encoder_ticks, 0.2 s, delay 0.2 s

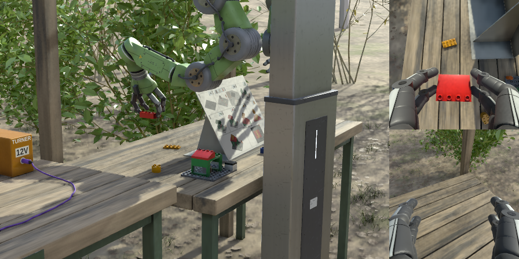R joints 78 -14 48 87 77 -104 74, 354 -618 289, 77 -26 -58, -31 -95 1, 126, tips 18 -74 147, 18 74 147, -18 74 147, -18 -74 147. L joints 6 -32 71 70 78 -135 60, 438 120 179, 5 -44 -90, -99 -13 0, 57, tips 18 37 146, 18 -36 147, -18 -38 147, -18 38 147. Torso joints 726. Base. Camera -1106 1715 585, 63 -75 -21, -77 -64 0
2931,1887,2594,3037,2928,863,2892,126,18,-74,147,18,74,147,-18,74,147,-18,-74,147,2111,1685,2852,2846,2932,514,2735,57,18,37,146,18,-36,147,-18,-38,147,-18,38,147,726,0,0,2048

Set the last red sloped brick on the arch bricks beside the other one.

2930,1887,2594,3037,2927,863,2892,126,18,-74,147,18,74,147,-18,74,147,-18,-74,147,2111,1686,2852,2845,2932,514,2734,57,18,37,147,18,-37,147,-18,-28,145,-18,28,145,726,-17,0,2048
